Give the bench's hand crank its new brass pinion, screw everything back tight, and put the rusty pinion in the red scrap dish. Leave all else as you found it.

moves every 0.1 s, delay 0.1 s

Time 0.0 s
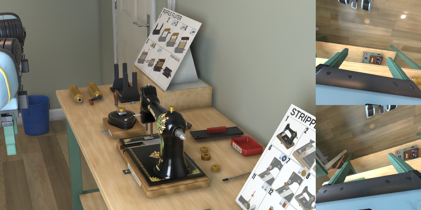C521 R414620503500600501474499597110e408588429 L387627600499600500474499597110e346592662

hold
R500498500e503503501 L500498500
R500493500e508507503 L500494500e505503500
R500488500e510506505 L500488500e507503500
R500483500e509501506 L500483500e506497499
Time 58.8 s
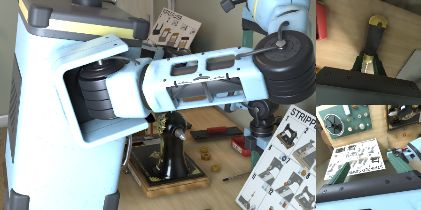C521 R559575508500600501467499594110e554556439 L575672563501600499538499407027e511599604

L501469498491511497500
L501465497485517495500
L498464498483520493500
L495465498483520492500
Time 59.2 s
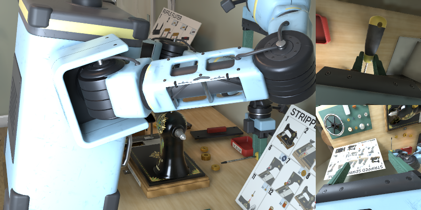C521 R559575508501600501467499594110e554556439 L575658562506598480515479403027e508595616

L490468501483520490500
L486470503483520488500
L481472506484519487500
L477474507484519487500
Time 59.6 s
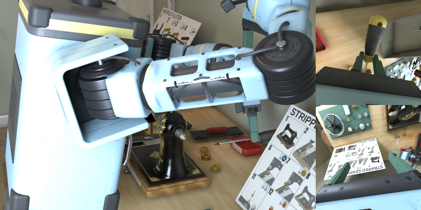C521 R559575508500600501467499594110e554556439 L569644564513588454480457412027e498597632

L475475508484518485500
L474476509485517484500
L473476510485516483500
L472476510485515482500
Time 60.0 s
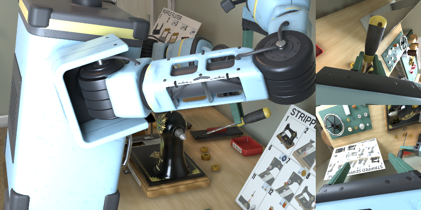C521 R559575508501600501467499594110e554556439 L557633567518571432447449432027e482601646

L472476510486514480500
L473475509486513479500
L473475510486512479500
L473474510486510478500
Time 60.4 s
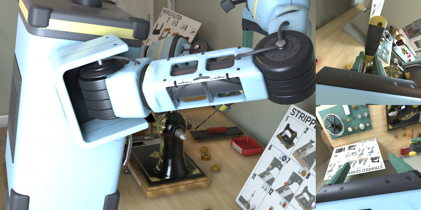C521 R558575508501600501467499594110e554556439 L545622572523548415421459455027e464607654

L473474511486509477500
L473475511487508477500
L473475511487506477500
L475476511488505477500
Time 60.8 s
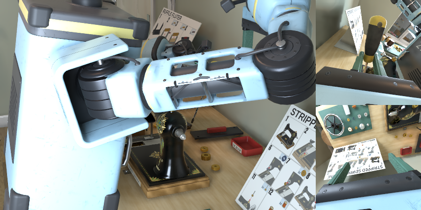C521 R559575508501600501467499594110e554556439 L532610577526522406406483471027e448612656

L479481509490504481500
L485486506493502487500
L493493503496501494500
hold
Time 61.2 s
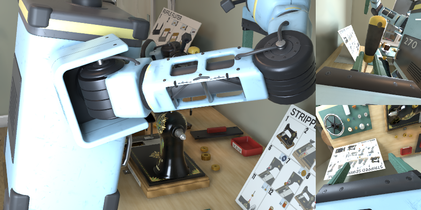C521 R558575508501600501467499594110e554556439 L525604580525507404403501474027e439614656

hold
hold
hold
B499502500
B498505500
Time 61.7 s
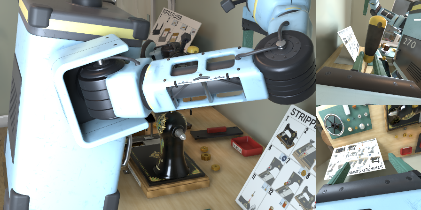C521 R559575508501600501467499594110e554556439 L526604580525506403403500475027e439615656

B497509500
B496512500
B495516500
B494519500
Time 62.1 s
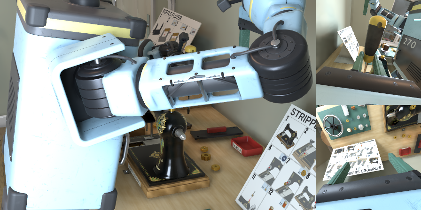C521 R556575511500600501467499594110e551556444 L523604583525507403403500475027e436615660

B493522499
B492525499
B491528500
B490530500
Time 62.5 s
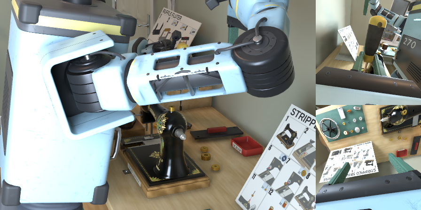C521 R549575520500600501467499594110e544556453 L516604592525507403403500475027e429615669

B489532500
L500499500500500499500 B489534500
B488535500
B488536499
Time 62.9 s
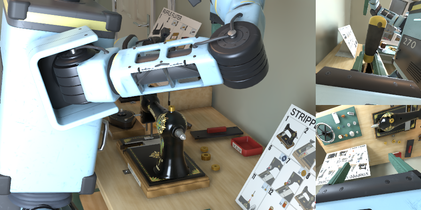C521 R540575532501600501467499594110e534556465 L507604604525506403403501475027e420615682

L499500500 B488537499
B488538500
B487538500
B487538499
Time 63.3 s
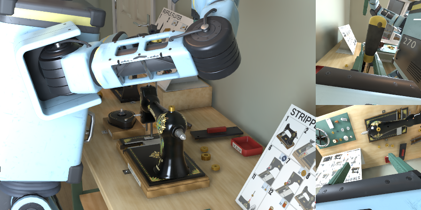C521 R529575546501600501467499594110e523556479 L496604617525506403403501475027e409615696

B488537499
B488536500
B488536500
B489534500
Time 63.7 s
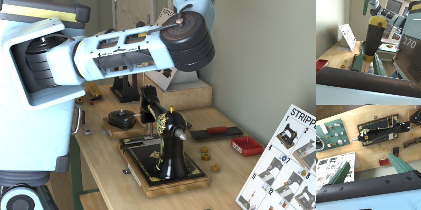C521 R518575559501600501467499594110e512556492 L485604631525506403403501475027e398615709

B490532500
B490529499
B491527499
B492525500
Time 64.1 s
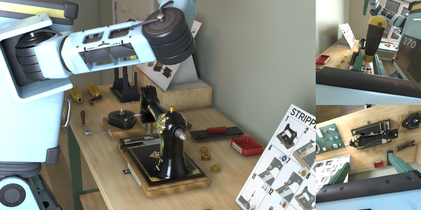C521 R509575571501600501467499594110e503556503 L476604643525506403403501475027e390615720

B493522500
B494518500
B495515500
B496512500
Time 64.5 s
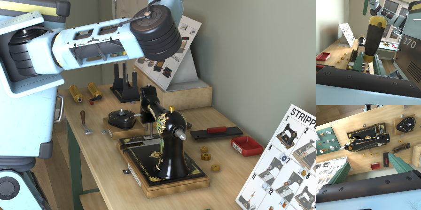C521 R503575578501600501467500594110e498556510 L471604650525506403403501475027e384615727

B497509500
B498505500
hold
L501500499
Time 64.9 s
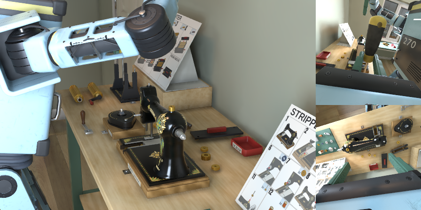C521 R501575581501600501467500594110e496556512 L468604653525506403403501475027e383615730

hold
hold
hold
L500505494
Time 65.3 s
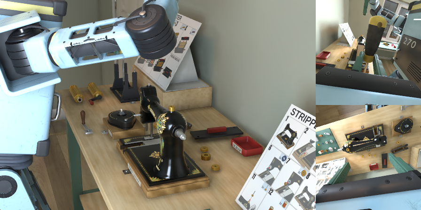C521 R501575581501600501467499594110e496556512 L469604653525506403403501475027e383615729

L501512485
L501520476
L501525471
L501527470
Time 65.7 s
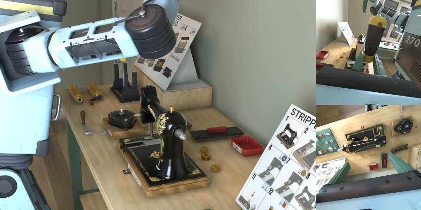C521 R501575581501600501467499594110e496556512 L469610645524506403403501476027e385620726

L501526472
L501522480500499500500
R499500501500502500460 L500516489
R497502506500509500460e498491501 L500509496
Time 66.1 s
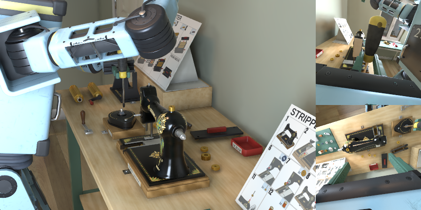C521 R501575581501600501468499595110e496556512 L470621634525506403403501475027e387626721

R493504512500519500460e494478500
R489506518500529500463e492470503
R487508522500537500500e494473510
R486509524500541500500e498482516
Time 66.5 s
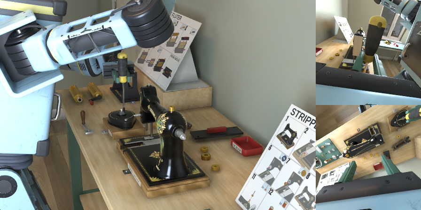C521 R497577587501600500502500600057e494545514 L470622634525506403403501475027e387627721

R486509525500542500500e501488519
R486509525500542500500e501489520
R486509525501543500500e500489521
R485507526501543500500e498487521 L500498500500500500500
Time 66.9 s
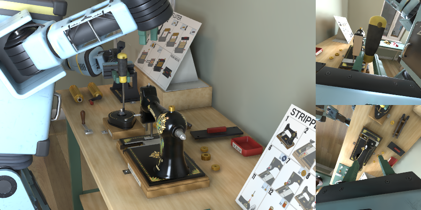C521 R491581598501600500562500579056e494539524 L470622634525506403403501475027e387627721

R486509525500542501500e498488523
R486509525500542500500e497488523
R486509525500542500500e499493523
R485508525500543500500
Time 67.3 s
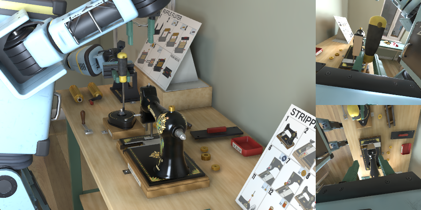C521 R485585609500600500597500525056e493534534 L470622634525506403403501475027e387627721

R486510525500543500500
R486508526500542499500 L500499500
R486509525500542500500
R485509525500542500500
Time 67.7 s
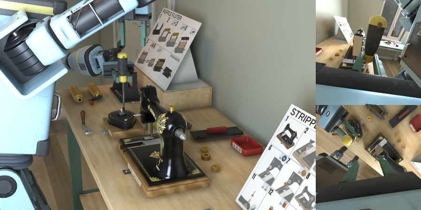C521 R478589620500600500592500462056e490530546 L470622634525506403403501475027e387627721

R486509525500542499500e486485527
R486509524500541499500
R487508523500539500500
R489507518500532500500
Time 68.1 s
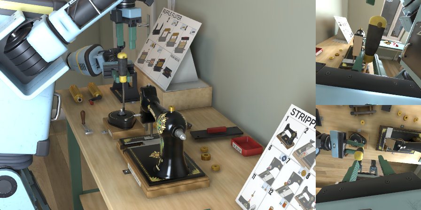C521 R472593631500600500551500414056e484525558 L470622634525506403403501475027e387627721

R493504513501523500500
R497502507501511500500
R499500502500503500500
hold
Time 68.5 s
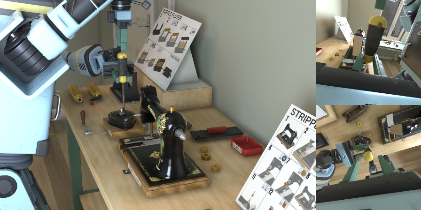C521 R469595636500600500525500403056e481523562 L470622634525506403403501475027e387627721

hold
R498511500
R498522500500500500490
R499529500
